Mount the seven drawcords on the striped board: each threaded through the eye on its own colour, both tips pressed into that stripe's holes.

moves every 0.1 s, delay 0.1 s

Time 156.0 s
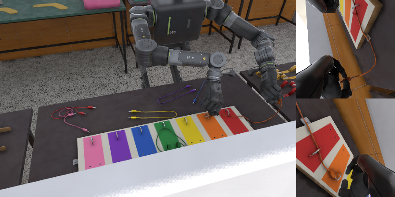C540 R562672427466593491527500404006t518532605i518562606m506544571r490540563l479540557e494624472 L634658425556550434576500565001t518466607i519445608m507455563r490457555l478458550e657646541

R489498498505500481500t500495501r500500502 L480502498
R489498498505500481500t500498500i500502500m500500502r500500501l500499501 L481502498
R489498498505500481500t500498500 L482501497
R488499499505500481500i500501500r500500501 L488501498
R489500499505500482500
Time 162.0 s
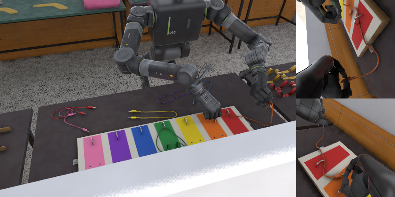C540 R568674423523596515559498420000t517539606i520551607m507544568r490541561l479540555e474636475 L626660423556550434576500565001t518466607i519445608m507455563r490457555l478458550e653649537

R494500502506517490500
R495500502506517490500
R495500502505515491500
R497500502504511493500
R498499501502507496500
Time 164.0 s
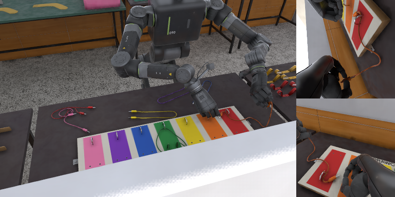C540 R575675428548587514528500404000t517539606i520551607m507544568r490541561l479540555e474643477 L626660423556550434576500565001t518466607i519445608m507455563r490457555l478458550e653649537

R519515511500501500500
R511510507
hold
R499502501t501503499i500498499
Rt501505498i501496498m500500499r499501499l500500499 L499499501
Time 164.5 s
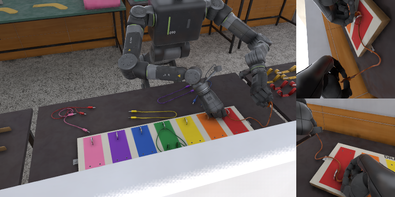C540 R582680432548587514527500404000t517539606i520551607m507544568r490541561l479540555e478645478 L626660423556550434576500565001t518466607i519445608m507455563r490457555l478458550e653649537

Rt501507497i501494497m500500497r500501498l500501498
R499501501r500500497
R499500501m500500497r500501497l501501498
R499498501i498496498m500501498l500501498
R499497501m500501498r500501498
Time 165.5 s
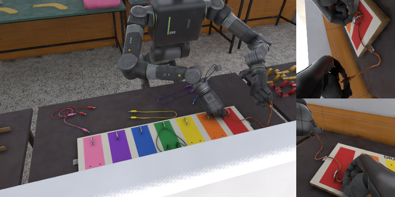C540 R582678432548587514527500404000t517541605i519550608m507545563r490543556l478542551e478644477 L626660423556550434576500565001t518466607i519445608m507455563r490457555l478458550e653649537

R488486498
R482491496
R478495495t501501500i501498499m500500499r499500499
R481498496i501499499m500499502r500499501l501500501
Rt501500500m500499503r500499503l501499502
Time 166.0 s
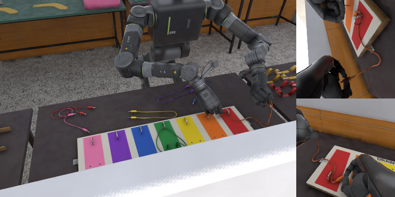C540 R576674430548587514527500404000t517540605i519550608m507545563r490543556l478542551e473643477 L626660423556550434576500565001t518466607i519445608m507455563r490457555l478458550e653649537

Rm500499504l501499503
R500499501r500499503
Rm500500502l500499502
hold
hold
Rt500500499i500500499m500500501r500500501
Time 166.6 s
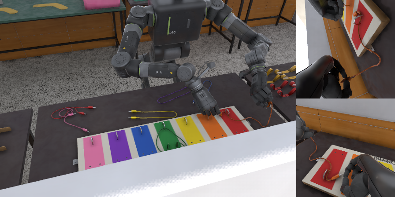C540 R573674430548587514527500404000t517539606i520551608m507544567r490541560l478540555e471643478 L626660423556550434576500565001t518466607i519445608m507455563r490457555l478458550e653649537

Rt500495500i499507500m500499503r500500502l501500502
Rt500489500i499514500m499500505l501499503
Rt500488502i497515501m499500506r500500502l501498503
Rt500491502r500500502l500499503
Rt500497500m500500502r500500502
Rr500500502
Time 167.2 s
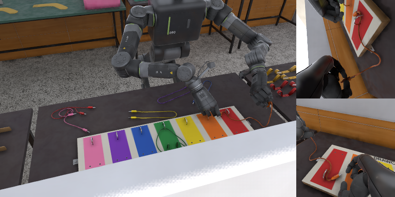C540 R573674430548587514527500404014t517527607i517567608m506544574r490541563l479538558e471643478 L626660423556550434576500565001t518466607i519445608m507455563r490457555l478458550e653649537

Rt500500499l500501501
Rr500499501
Rr500499501
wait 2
R501499501497497503500
R502499501494494507500
R504498501492492510500e509488494
R504497501491491511500
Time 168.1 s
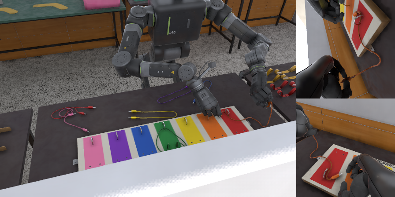C540 R574674430542590512532497405014t517527606i517567608m506544574r490540566l479539560e472642477 L626660423556550434576500565001t518466607i519445608m507455563r490457555l478458550e653649537

R504498501490490513500
R504499501490489513500
R505498501490489513500
R504499501490489513500
R504498502489489513500
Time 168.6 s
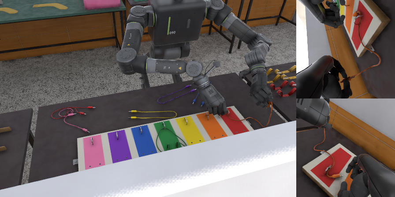C540 R576674429518598500552490415014t517527606i517567608m506544574r490540566l479539560e478635474 L626660423556550434576500565001t518466607i519445608m507455563r490457555l478458550e653649537

R504498502489489512500
R504498501490490512500
R504499501490490513500
R504499501490490513500
R505498502490489512500e512488498
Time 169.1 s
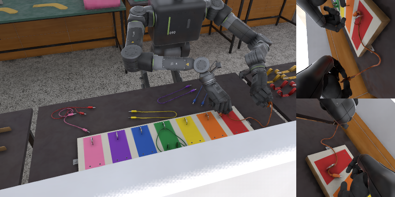C540 R577674429500599485567489427014t517527606i517567608m506544574r490540566l479539560e483632473 L626660423556550434576500565001t518466607i519445608m507455563r490457555l478458550e653649537

R504498502490489512500
R504498502490489513500
R504500502490490513500
R504499501490490512500
R504499501490490512500
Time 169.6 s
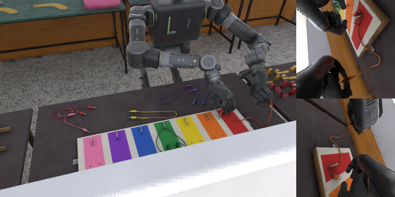C540 R579674429483593466581493442014t517527606i517567608m506544574r490540566l479539560e488626472 L626660423556550434576500565001t518466607i519445608m507455563r490457555l478458550e653648537

R503498501491490511500
R503498502493492509500
R502499502495495506500
R501499501497497503500
hold
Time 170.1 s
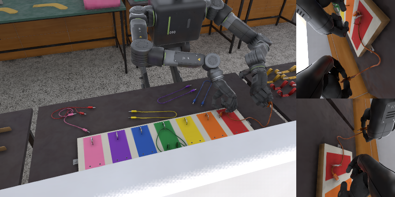C540 R580674428475584452589500454014t517527606i517567608m506544574r490540566l479539560e492624472 L626660423556550434576500565001t518466607i519445608m507455563r490457555l478458550e653648537

hold
hold
Lt499494497
hold
hold
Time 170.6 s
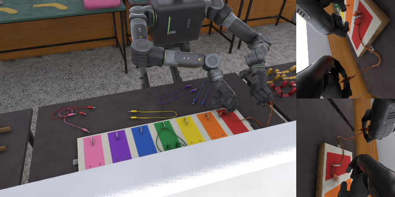C540 R580674428475584451589500455014t517527606i517567608m506544574r490540566l479539560e492624472 L626660423556550434576500565001t518466607i519445608m507455563r490457555l478458550e653648537

hold
hold
R499500501i500499499
R498507500t500501500i500498499
R497515500500501500500t500503499i501496498m500500499r500500499l500500499
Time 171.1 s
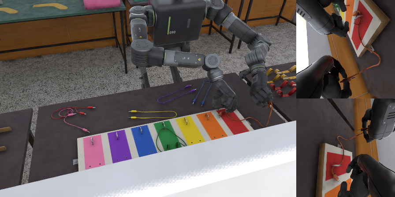C540 R580675428475584451589500455013t517527606i517567608m506544574r490540566l479539560e492625472 L626660423556550434576500565001t517466607i519445608m507455563r490457555l478458550e653648537

R497518500t500501500i500499500m500499500r500500501l501500500
R499515501t500502499i500498499m500500499r499500500l500500499e502506500
Rt500501501i500499501m500500501r500500501l500500501
R499502501t500501500i500499500l500499500
Rt500503499i500497499m500500499r500500498l500500499
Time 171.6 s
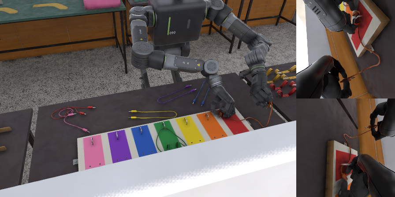C540 R580681428475584452589500454010t517529606i518564607m506543574r490540566l478539560e493627473 L626660423556550434576500565001t517466607i519445608m507455563r490457555l478458550e653649537

Rt500500499i500499500m500501500r499500500l501500500
Rt500502499i500497499m500500499r500500499l500501499
Rt500503501i500497501m500500501r500500501l500500501
Ri500496501m500500501
Rt500503501i500496501
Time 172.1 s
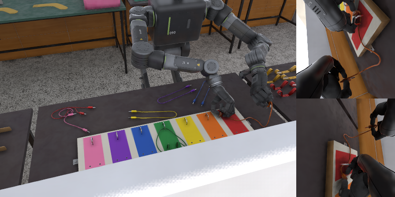C540 R580681428475584452589500454005t517532606i518561607m506543573r490540565l478539559e493627473 L626660423556550434576500565001t517466607i519445608m507455563r490457555l478458550e653649537

Rt500503500i501495500
Ri501495500
Rt500502500i501495500
Rt500499499i500499499
Rt500502498i500497497m500500498r500500498l501500498
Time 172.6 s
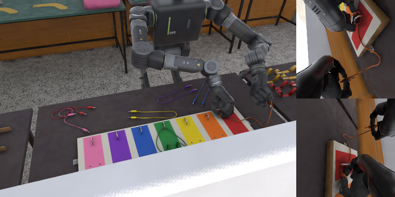C540 R580681428475584452589500454000t517535607i519556609m506544574r490540566l478539560e493627473 L626660423556550434576500565001t517466607i519445608m507455563r490457555l478458550e653649537

Rt501505496i501495496m500500497r500500497
Rt501505497m500500497l501501497
Rt501507497i501494497m500500497r500500497l501500497
Rm500500497r500500497
Rm500500497l500500498
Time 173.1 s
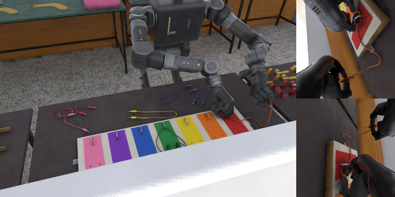C540 R580681428475584452589500454000t517535606i519556608m506544570r490540562l479539556e493627473 L626660423556550434576500565001t517466607i519445608m507455563r490457555l478458550e653649537

Rm500500497r500500497l500500498
hold
Rm500500497r500501497l500501498
hold
Rm500500497r500501498l500501498
R500498501
R500497501
R500496501m500501499r499501499l500501499
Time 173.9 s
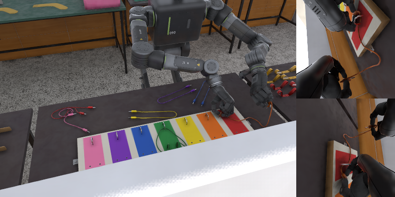C540 R580681428475584452589500454000t517535606i519556608m506544564r490541557l478541552e493627473 L626660423556550434576500565001t517466607i519445608m507455563r490457555l478458550e653649537

R500495501
R499494501
R498493501500503500500r500502499
R496493500500508500500
R495495500499514499500
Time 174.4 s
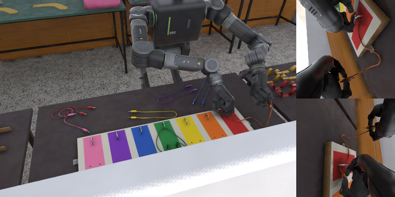C540 R580679428474584452588500453001t517535606i519556608m506545563r490542556l478542551e493626472 L626660423556550434576500565001t517466607i519445608m507455563r490457555l478458550e653649537

R493498499499518500500
R493500500500520500500
R493499500500521500500
R492499499500521500500
R492499499500521500500e519499504
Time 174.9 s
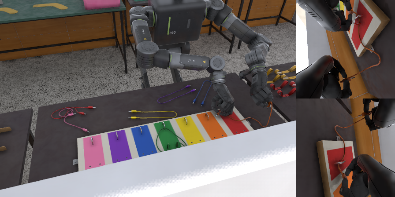C540 R577678428462584462570500429001t517535606i519556608m506545563r490543556l478542551e499627473 L626660423556550434576500565001t517466607i519445608m507455563r490457555l478458550e653649537

R492499500500520500500
R493498500500520500500
R493499499500520500500
R493499499500518500500 Lt501494497
R494499500500515501500
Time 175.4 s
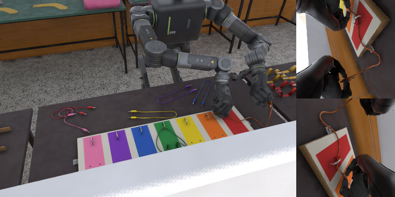C540 R573678428451584478541500409001t517535606i519556608m506545563r490543556l478542551e509628476 L626660423556550434576500565001t517466607i519445608m507455563r490457555l478458550e653649537

R496499501500510500500
R498499501
R498499500499501500500
hold
hold
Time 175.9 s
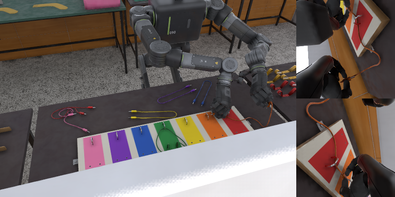C540 R571678428448584485527500404001t517535606i519556608m506545563r490543556l478542551e513628477 L626660423556550434576500565001t518466607i519445608m507455563r490457555l478458550e653649537

R492501501
R486504500
R485507499501500500500
R490506499t501505498i501496498
R494503500t500502499i500499499
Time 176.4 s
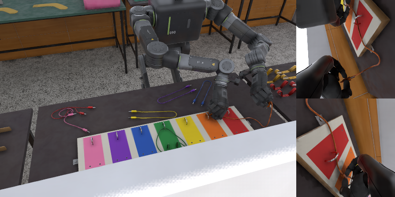C540 R568680428448584485527500404001t517535606i519556608m506545563r490543556l478542551e509629476 L626660423556550434576500565001t518466607i519445608m507455563r490457555l478458550e653649537

Rt500499500i500501500
Rt500498500
R499500500t500497500i500502500
Rt500497501i500503500
Rt500495501i499507500m500500502r500499501l500499501
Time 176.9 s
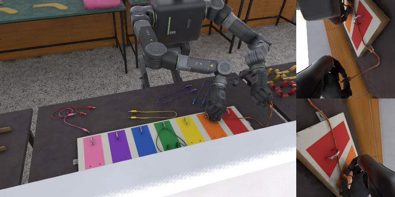C540 R566681427448584486527500404003t517533606i519557608m506545563r490543556l478542551e508630476 L626660423556550434576500565001t518466607i519445608m507455563r490457555l478458550e653649537

Rt500497500i499508500m500499506r500499502
Ri498507501r500498506l501498505
Ri499502500m500500506r500499504l501499504
R499498501m500500506r500497504l501498504
R501495502i500499500r500499505l500500504
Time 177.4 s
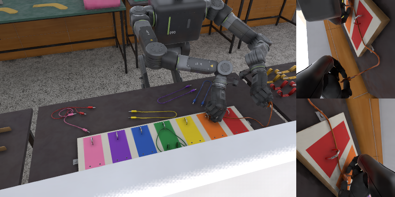C540 R566681427448584486527500404011t517529606i517566608m506544569r490541560l478540555e508630476 L626660423556550434576500565001t518466607i519445608m507455563r490457555l478458550e653649537

R503492502
R504489502
R503490502m500500501l501500501
R501493501r500500501
hold
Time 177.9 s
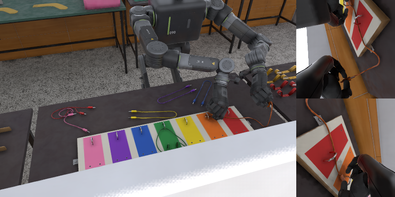C540 R568678428448584486527500404010t517529606i517565608m506544574r490540565l478539559e509629476 L626660423556550434576500565001t518466607i519445608m507455563r490457555l478458550e653649537

R499498500
hold
hold
R501506501t500501500i500498500
R503511502499500500500t501504499i501496499m500500498r500501498l500500498e506503502
R502510502t500505500i500495500m499500500r500501500l500500501
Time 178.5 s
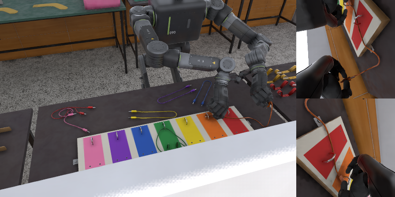C540 R569678428448584486527500404010t517529606i518565608m506543574r490540566l479539559e510629476 L626660423556550434576500565001t518466607i519445608m507455563r490457555l478458550e653649537

Ri501495500m500500501r500500501l500500501
Ri501496501m500500501
Rt500501500i501495500
Rt500502500i500495500
Rt500503500i500495500
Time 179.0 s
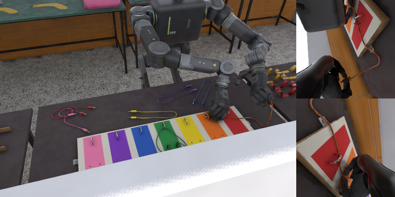C540 R569681428447584485527500404002t517534606i519558608m506543574r490540566l479539560e511629476 L626660423556550434576500565001t518466607i519445608m507455563r490457555l478458550e653649537

Rt500499500i500499500
Rt501501499i501497498r500500499l500500499
Rt501504497i501495496m500500497r500500497l500500497
Rt501506497l501500497
Ri501495497m500500497r500500497
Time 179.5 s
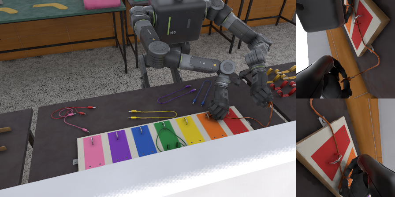C540 R569681428447584485527500404001t518534606i519556608m506543572r490540565l479539558e511629476 L626660423556550434576500565001t518466607i519445608m507455563r490457555l478458550e653649537

Rt500507497i501494497m500500497r500500497l501501497
Rm500500497r500500497
Rm500500497r500500497
Rm500500497r500500497l500500498
hold
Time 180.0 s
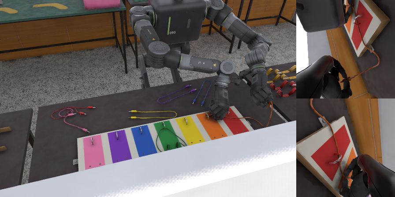C540 R569681428448584485527500404000t517534606i519556608m506543568r490540561l479540555e511629476 L626660423556550434576500565001t518466607i519445608m507455563r490457555l478458550e653649537

Rm500500497r500501497l500500498
R499498501
R499497501
R498496500m500501498r499501499l500501499
R495497499501500500500
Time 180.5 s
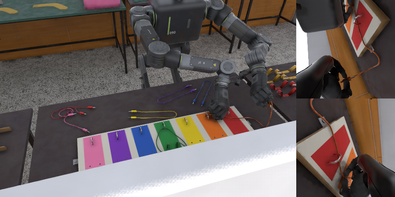C540 R569681428448584485527500404000t517534607i519556608m506544565r490541557l479540552e511629476 L626660423556550434576500565001t518466607i519445608m507455563r490457555l478458550e653649537

R491498499
R489498499m500501499r500501499l500501499
R488499499
R490500500
R493501501
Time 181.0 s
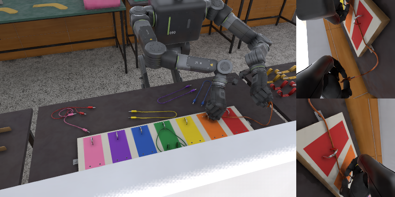C540 R565680427447584486527500404001t517534607i519556608m506545562r490542556l478542551e507629475 L626660423556550434576500565001t518466607i519445608m507455563r490457555l478458550e653649537

R496502501
R497502501t500503498i500497498
Rt499500500i500499500
R498500500t500499500i500501500
Rt500498500i500502500
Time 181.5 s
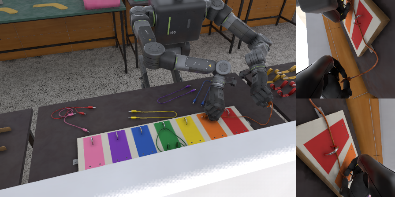C540 R564681427447584486527501404002t517534606i518556608m506545562r490542556l478542551e506629475 L626660423556550434576500565001t518466607i519445608m507455563r490457555l478458550e653649537

Rt500496501i500503500
Rt500496501i500503500
Rt500493502i499509500m500499504r500500503l500499503
Rt499493502i498509500m500498507r500499504
Rt499495500i498509500m500499508r500498508l501498506
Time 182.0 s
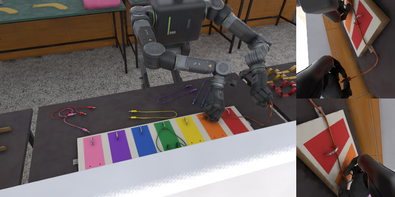C540 R564681427447584486527501404009t517529607i518561607m506545564r490542557l478541552e506630475 L626660423556550434576500565001t518466607i519445608m507455563r490457555l478458550e653649537

Rm500499507l500499503
R498492500t500501499i499502500m500500506r500499506l501498505
R499481501t500503499i500499500m500500503r500500502
R498474500500500497500t501505498i501495499m500500499r500501499l501500500
R495477500502500491500t501506498i501494499m500500497r500500497l501500497
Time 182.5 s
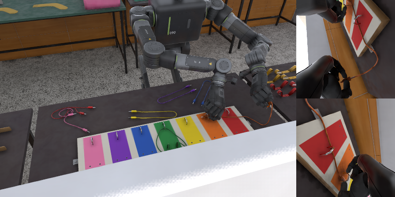C540 R564677427447584486527500404013t517527606i517567607m506543574r490540566l479539559e506628475 L626660423556550434576500565001t518466607i519445608m507455563r490457555l478458550e653649537

R492485499504500485500t501504499m500500497r500500497
R490491498505500482500t500498501i499502501m500500502r500500502l500500502
R489496498505500481500i499504502m500500502r500500502l500500502e466504497
R489498498505500481500m500500502
R489498499505500481500t500498501m500500501r500500501l500500502
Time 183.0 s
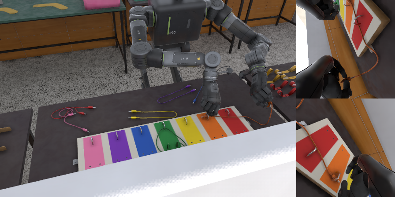C540 R561672426472596492527500404010t518529606i518565607m507543573r490540565l479539558e492627473 L626660423556550434576500565001t518466607i519445608m507455563r490457555l478458550e653649537

R489498499505500481500i500501500
R489498498505500482500i500501500l500500501
R489499498505500482500t500499500
R490502499504500484500
R492506499503500487500
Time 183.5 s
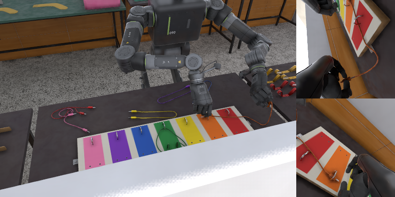C540 R558672426503600501527500404013t518527606i517567608m507543574r490540566l479539560e476633474 L626660423556550434576500565001t518466607i519445608m507455563r490457555l478458550e653649537

R495506500502500491500
R498503500
R499500501
hold
hold
hold
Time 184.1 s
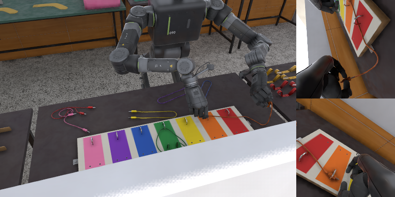C540 R556674425513599504527500404013t518527606i517567608m507543574r490540566l479539560e469637476 L626660423556550434576500565001t518466607i519445608m507455563r490457555l478458550e653649537

R503503502502500494500i500499500
R507507503503501489500t500502499i500498499m500500499r500500499l500500499
R508510503504501486500t500502500i500498500m500500501r500500501l501500500e494512506
R509511503503501487500i500499500m500501500r500500499e494512506
R507512502502500491500t500501500i500499500m500500499r500500499l500500499
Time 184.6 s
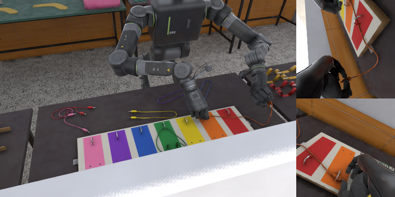C540 R560677426527596508526500404011t518529606i517565608m507543574r490540566l479539559e468640478 L626660423556550434576500565001t518466607i519445608m507455563r490457555l478458550e653649537

R506514503501500495500m499500500r499500500l499500500
R503508502i500498500m500500499r500500499l500500499
Ri500499500m500500501r500500501l500500501
hold
Rt500502500i500497500
Rt500504500i501495500
